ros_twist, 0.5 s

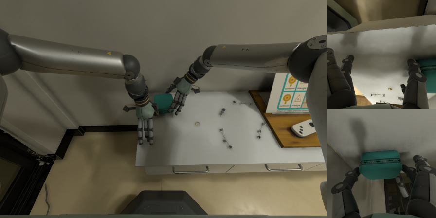R 632 -34 47, -11 56 -82, -98 -18 0, 94, tips 0 -59 145, 23 78 145, 0 53 147, -23 78 145. L 492 54 27, -11 -19 -98, 98 -16 -7, 126, tips 0 74 146, 23 -102 129, 0 -73 147, -23 -102 130. Base. Head 0 50. Camera 131 0 578, 64 0 -77, 0 -100 0

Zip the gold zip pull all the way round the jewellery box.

right_twist: {linear: {x: 0.000, y: 0.000, z: 0.000}, angular: {x: 0.00, y: 0.00, z: 0.00}}
right_gripper: {position: 0.080}
right_thumb: {thumb_x: 0.000, thumb_y: 0.000, thumb_z: 0.000}
right_index: {index_x: 0.000, index_y: 0.000, index_z: 0.000}
right_middle: {middle_x: 0.000, middle_y: 0.000, middle_z: 0.000}
right_ring: {ring_x: 0.000, ring_y: 0.000, ring_z: 0.000}
left_twist: {linear: {x: -0.004, y: -0.061, z: 0.000}, angular: {x: 0.00, y: 0.00, z: 0.00}}
left_gripper: {position: 0.126}
left_thumb: {thumb_x: 0.000, thumb_y: 0.004, thumb_z: -0.002}
left_index: {index_x: 0.000, index_y: 0.000, index_z: 0.000}
left_middle: {middle_x: 0.000, middle_y: 0.000, middle_z: 0.000}
left_ring: {ring_x: 0.000, ring_y: 0.000, ring_z: 0.000}
cmd_vel: {linear: {x: 0.000, y: 0.000}, angular: {z: 0.000}}
head: {pan: 0.00, tilt: 0.00}
